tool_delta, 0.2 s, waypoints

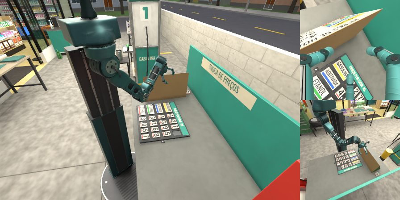R 133 550 1043, 49 80 34, 64 -6 -77, 84, tips 0 -50 152, 43 25 153, -43 25 153. Base. Camera 819, -1 60 80, 100 2 0

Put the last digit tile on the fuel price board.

R512484500503488525501t500500501i500500500m500500500 B500500500
